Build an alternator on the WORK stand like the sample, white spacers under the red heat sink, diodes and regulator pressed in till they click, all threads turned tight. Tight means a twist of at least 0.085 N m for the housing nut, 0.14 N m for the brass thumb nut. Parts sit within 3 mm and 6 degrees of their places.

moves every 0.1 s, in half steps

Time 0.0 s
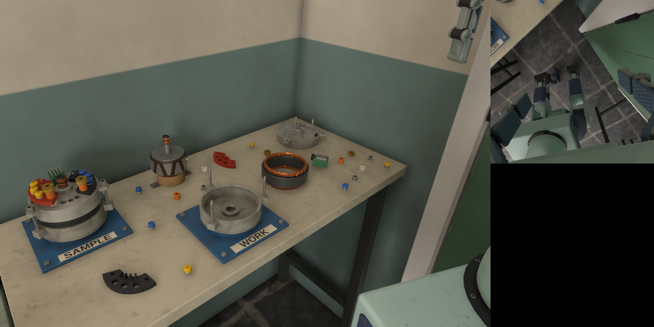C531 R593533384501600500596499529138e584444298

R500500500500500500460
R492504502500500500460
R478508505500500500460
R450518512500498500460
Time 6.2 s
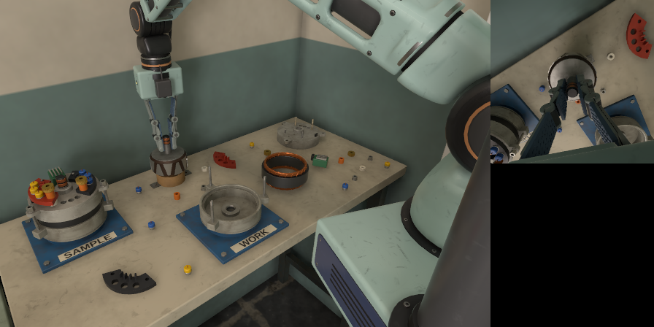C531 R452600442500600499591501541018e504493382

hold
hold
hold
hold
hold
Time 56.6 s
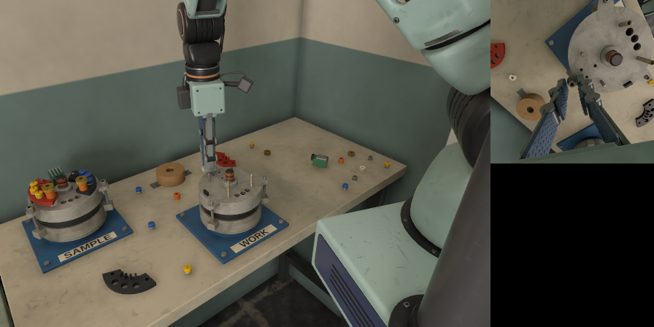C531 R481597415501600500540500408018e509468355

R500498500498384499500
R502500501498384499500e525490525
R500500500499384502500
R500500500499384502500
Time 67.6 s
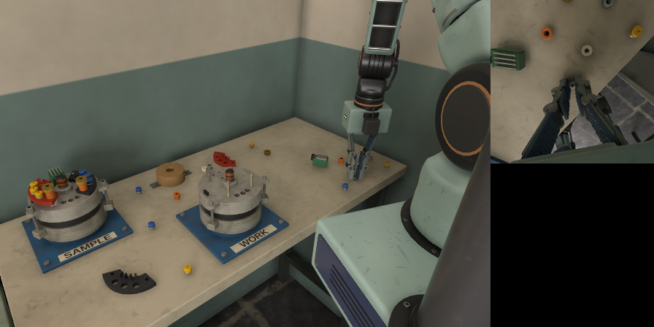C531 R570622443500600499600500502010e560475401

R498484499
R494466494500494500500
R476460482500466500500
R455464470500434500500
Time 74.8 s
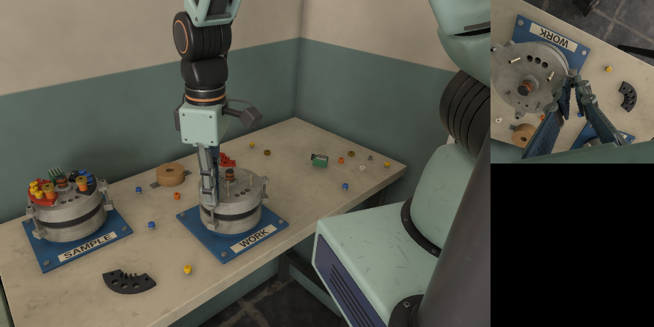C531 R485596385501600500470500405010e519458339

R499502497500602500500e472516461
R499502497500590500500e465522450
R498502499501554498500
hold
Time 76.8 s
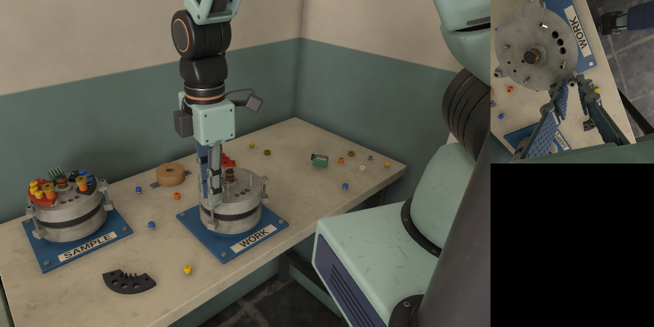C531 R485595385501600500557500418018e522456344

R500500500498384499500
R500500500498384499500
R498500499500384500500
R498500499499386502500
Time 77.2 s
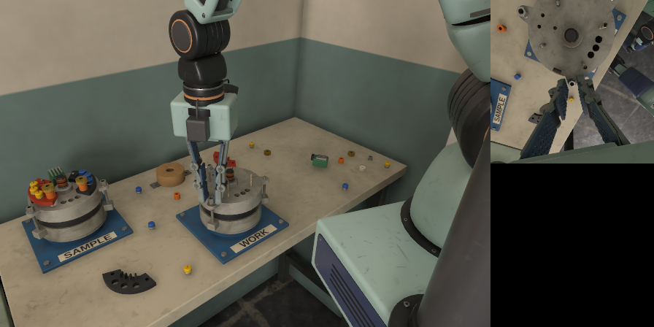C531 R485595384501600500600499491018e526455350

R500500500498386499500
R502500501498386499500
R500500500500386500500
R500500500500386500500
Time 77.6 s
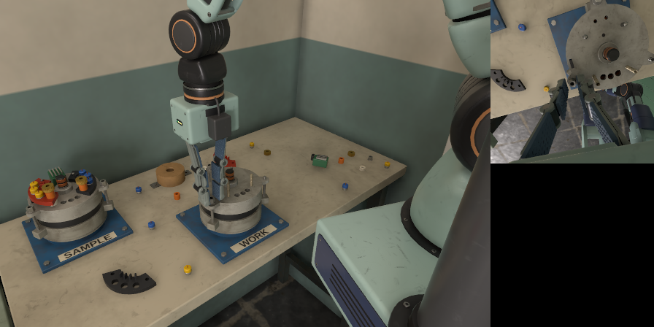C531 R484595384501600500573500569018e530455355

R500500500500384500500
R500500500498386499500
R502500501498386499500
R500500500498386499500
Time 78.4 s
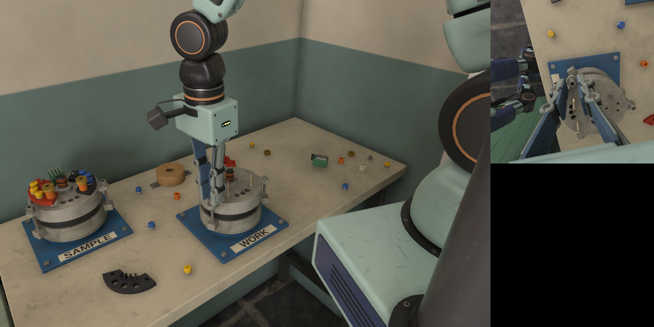C531 R484595384501600499421501562018e536456366

R500500500499384502500
R500500500499384502500
R500502500500388500500
R500504500500394500500
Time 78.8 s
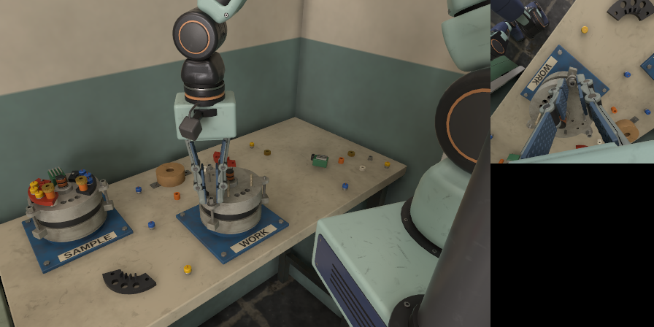C531 R484595384500600499402500482018e540457372

R500506500500408500482
R502504501500446500500
hold
hold
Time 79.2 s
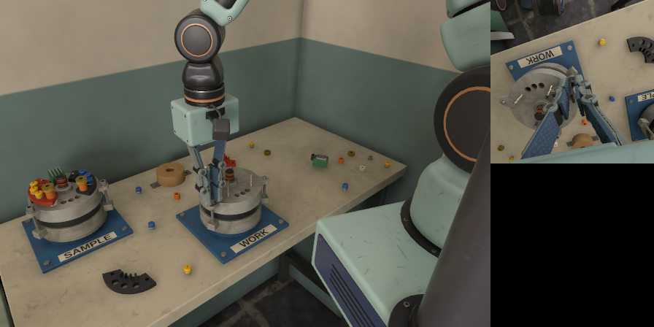C531 R484596384500600499419499441011e542459376

hold
hold
R501500498500508500500
R501500498500538500500
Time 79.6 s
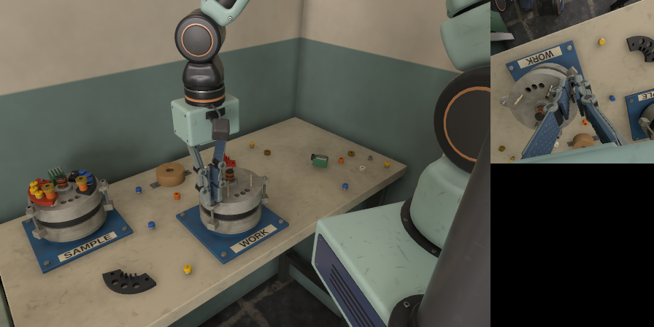C531 R484596384499600499418499443010e542459376

R501500498498574499500
R501500498500600500500
R501500498500612500500
R501500498500616500500
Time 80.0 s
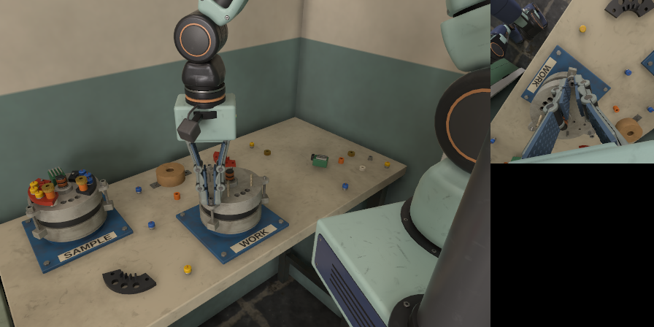C531 R484596384499600499400500507010e539457371

R501500498500618500500
R500500500500614500500e476494466
R500500500500616500500
R498500499500616500500
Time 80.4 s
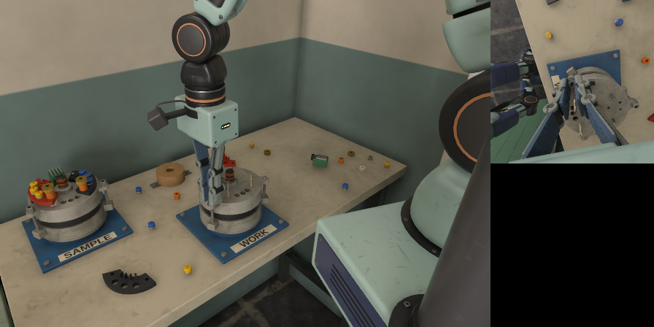C531 R484596384500600499441500581010e535456364

R498500499500618500500
R498500499500616500500
R500500500500616500500
R500500500500616500500
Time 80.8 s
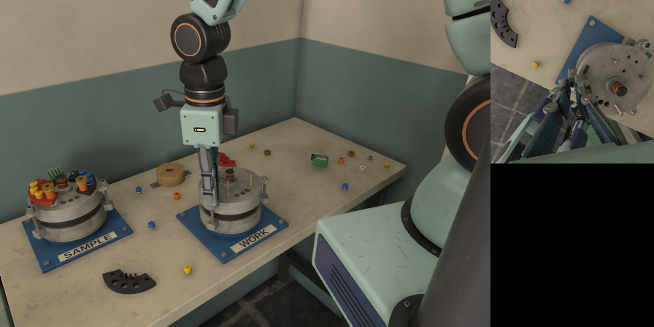C531 R485596384501600499524500597010e531455359

R500500500500616500500
R500500500500616500500
R499500502500618500500
R499500502500616500500
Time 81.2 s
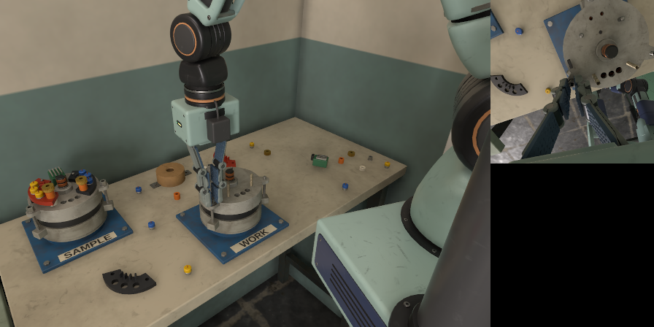C531 R485596384501600499589500545010e528455354

R499500502502616501500
R500500500501618498500e479504466
R500500500501616498500
R500500500503616499500
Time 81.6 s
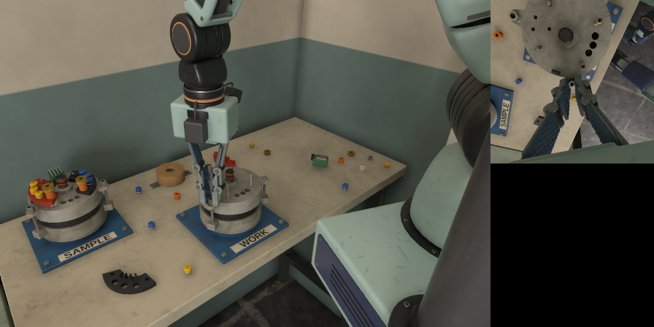C531 R485596384501600499592499460010e524456347

R502500501502616501500
R502500501500618500500
R502500501501616498500
R500500500501616498500
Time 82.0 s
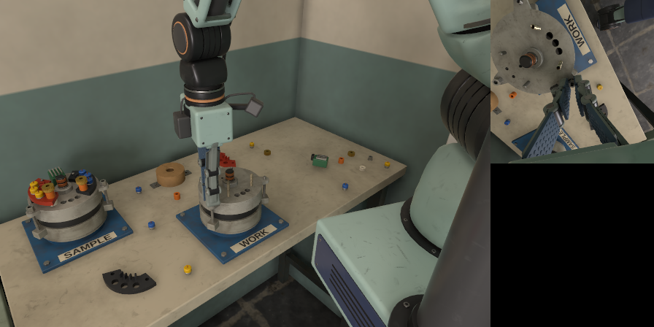C531 R484596385501600500529500404010e520457341

R501500498501616498500e473514460
R501500498501614498500
R501500498501614498500
R501500498500606500500
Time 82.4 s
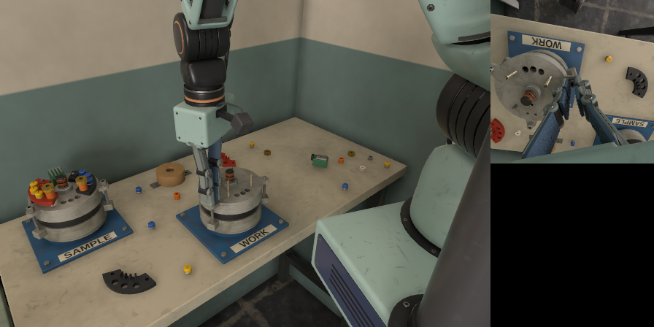C531 R485596385501600500446500416010e514461334

R501500498500590500500e469524455
R501500498500554500500
R499500497501520498500
hold
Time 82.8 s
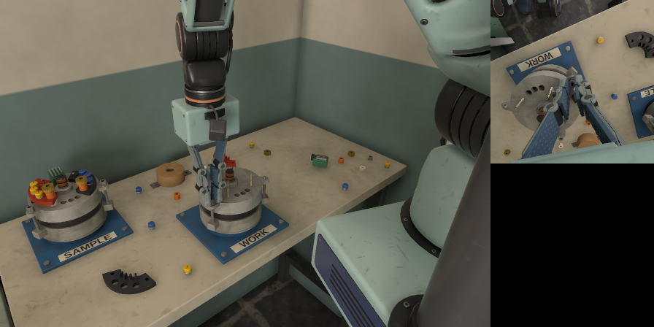C531 R485596385501600500415501447010e510464328

hold
R501500498500498500510
R501500498500498500508
hold
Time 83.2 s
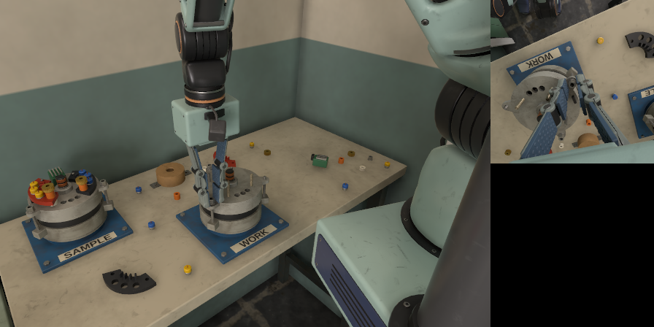C531 R485596385501600501415501447018e510464327

hold
R500498500500494500500
R500494500500462500500
R500492500500426500500
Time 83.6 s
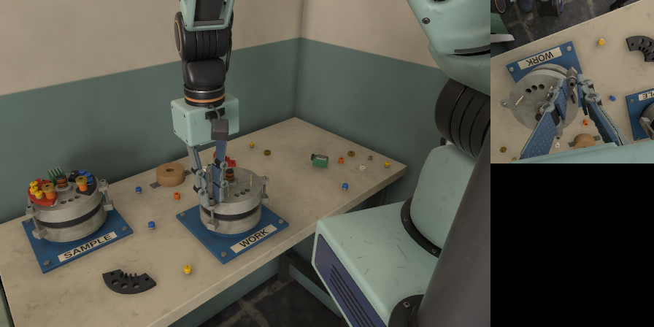C531 R485596385501600501422501438018e511463328

R500494500498400499500
R500496500500390500500
R500498500500388500500
R500500500500386500500
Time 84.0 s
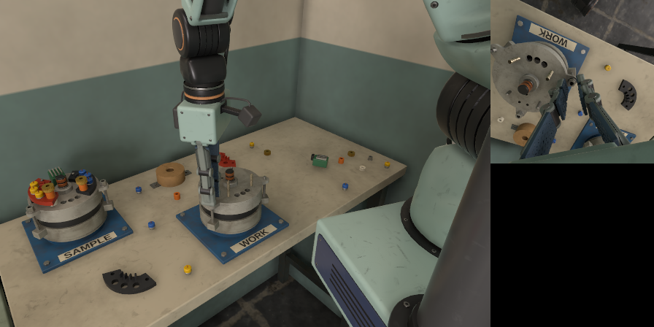C531 R485595385501600500488500401018e517459335

R499500502500384500500
R499500502500384500500
R502500501498386499500
R500500500498386499500
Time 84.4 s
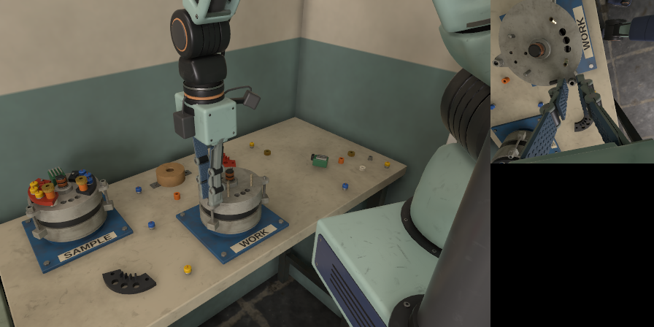C531 R485595385501600500569499427018e521457342

R500500500500386500500
R500500500499384502500e517494522
R500500500498386499500
R500500500500384500500
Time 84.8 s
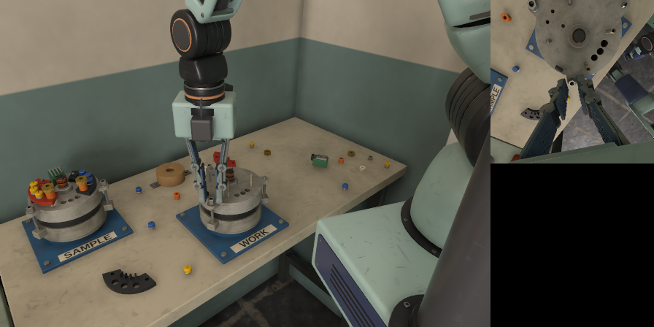C531 R485595385501600500600499504018e525455348

R500500500500386500500
R502500501500386500500
R500500500498384499500
R500500500498384499500
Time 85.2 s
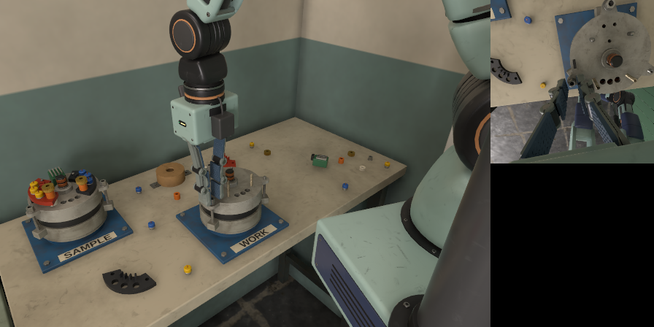C531 R485595384501600500562500579018e529455353

R500500500500386500500
R500500500500386500500
R500500500498386499500
R500500500498386499500
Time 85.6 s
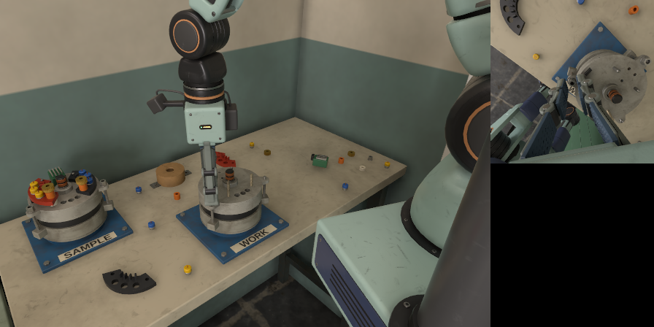C531 R484595384501600500481501598018e532455359

R500500500500386500500
R500500500500384500500
R500500500500384500500
R500500500498386499500
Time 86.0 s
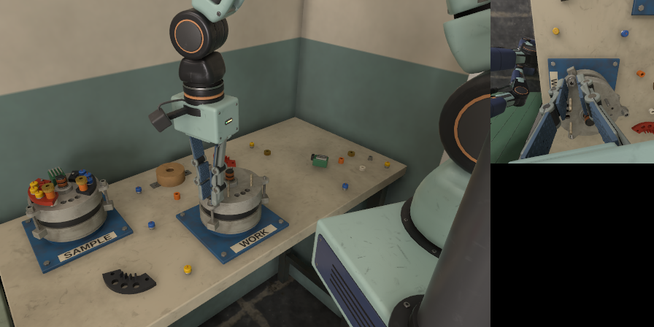C531 R484595384500600500413500550018e536455364

R501502498498386499500
R500502500500386500500
R500506500500394500500
R500508500498410499482e509508524
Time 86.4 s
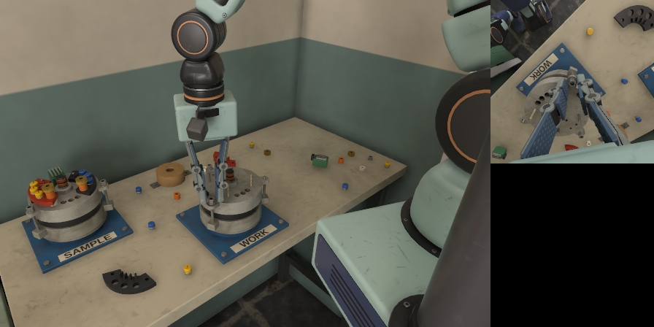C531 R484595384500600500405500470018e539457371

R499506502498446499500
R500502500500480500500
hold
hold
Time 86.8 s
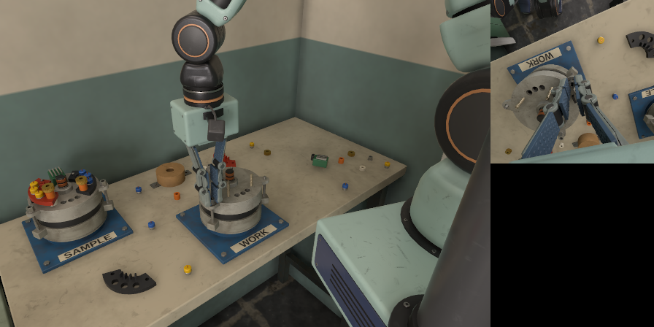C531 R484596384500600500415500447011e539458372

hold
R502500501500508500500
R502500501500540500500
R503502499500574500500
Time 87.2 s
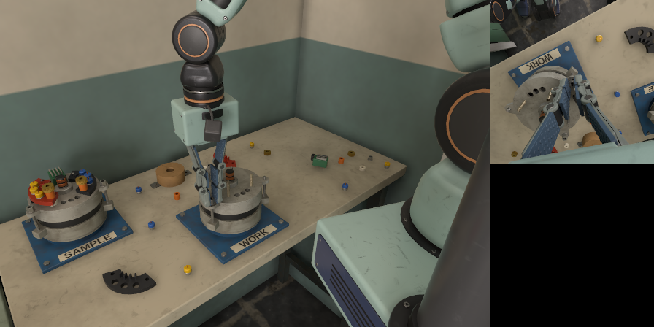C531 R484596384500600499409500458010e539457372

R501502498500598500500
R501502498500610500500
R501500498500618500500
R501500498500618500500
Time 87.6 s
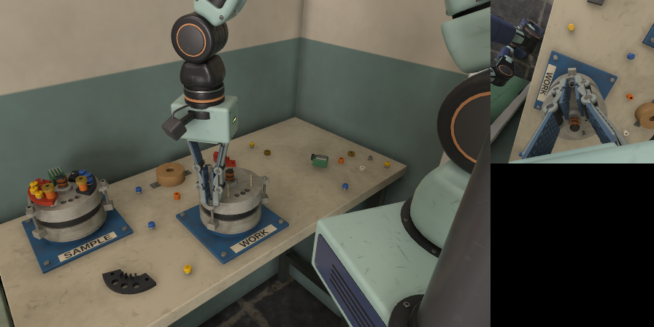C531 R484596384500600499406501535010e536456366

R500500500500616500500
R500500500500616500500e478496467
R500500500503616499500
R500500500503616499500
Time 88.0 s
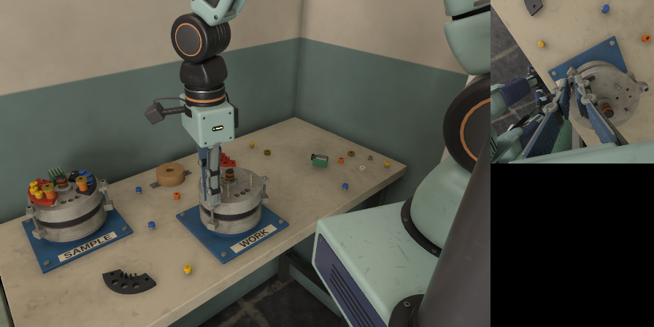C531 R485596384500600499467501594010e531455360

R500500500500616500500
R500500500500616500500
R500500500500616500500
R500500500500616500500
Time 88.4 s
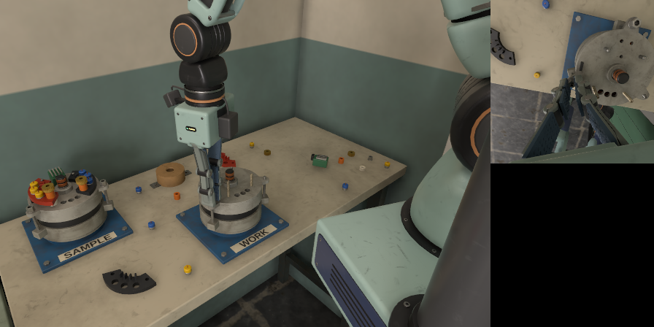C531 R485596384501600499551500586010e528455355

R500500500502614501500
R500500500502614501500
R500500500500618500500
R500500500500616500500e478506467
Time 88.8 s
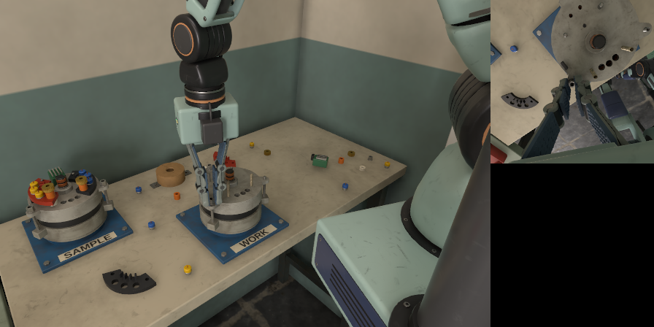C531 R485596384500600500598500517010e525456349

R500500500500616500500
R500500500501616498500
R500500500501618498500
R500500500500616500500
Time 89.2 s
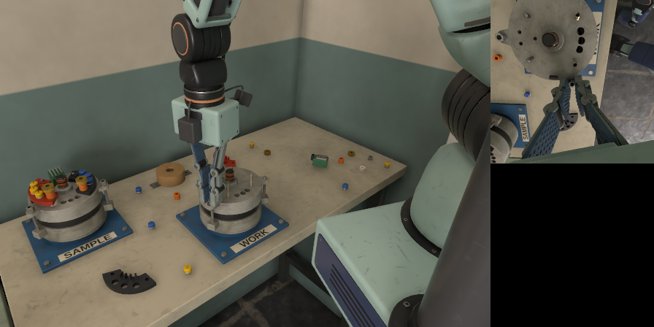C531 R485596385501600500577499436010e520457342

R500500500500616500500
R500500500501616498500
R500500500501616498500
R501500498500618500500e472518459
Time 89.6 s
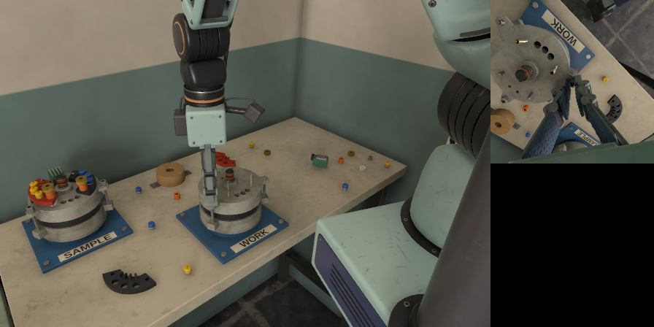C531 R485596385501600500500500400010e516460336

R501500498500616500500
R501500498501614498500
R501500498501606498500
R501500498501592498500e474526463
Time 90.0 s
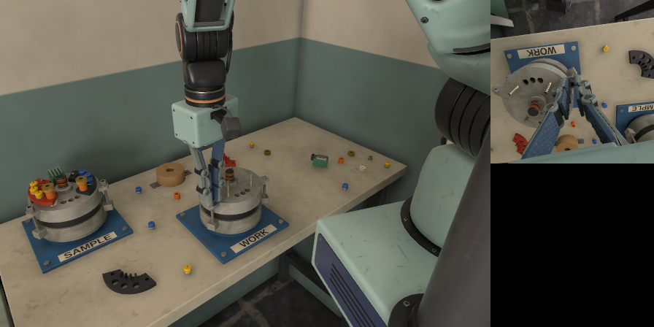C531 R485596385500600500426500433010e510464328

R501500498500554500500
R499500497500520500500
hold
hold
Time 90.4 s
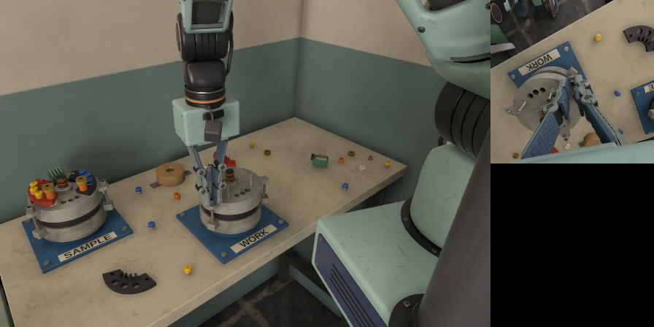C531 R485596385500600500411501454010e508466324

R499500497498498499510
R499500497498498499508
R500500500
hold
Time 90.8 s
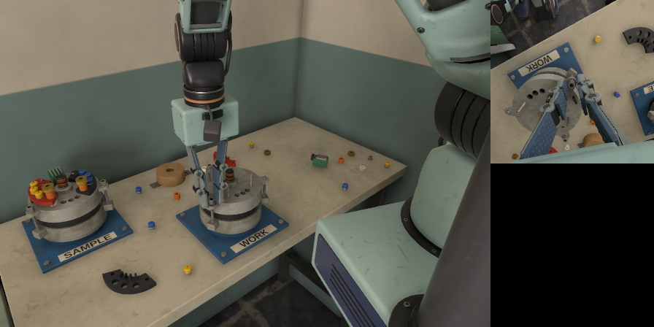C531 R485596385501600500412501453018e508466325

R502500501500492500500
R500496500500460500500
R500492500500426500500
R500492500500402500500e526478523
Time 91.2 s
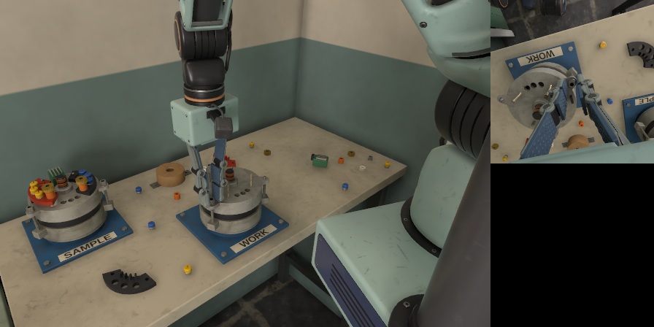C531 R485596385501600500428501430018e510464327

R500496500500390500500e525480528
R500498500500386500500
R499500502500386500500
R500500500500384500500
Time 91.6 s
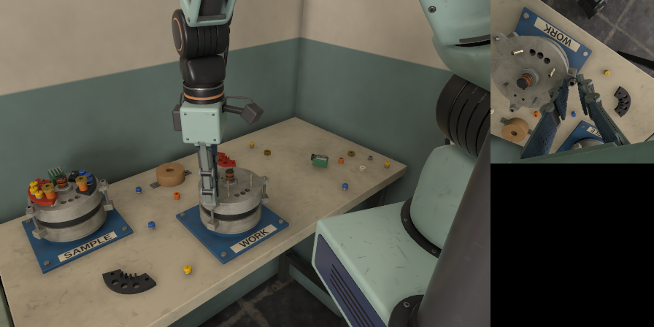C531 R485595385501600500503500400018e515460334

R500500500500382500500
R502500501499386502500
R500500500499388502500
R500500500498386499500
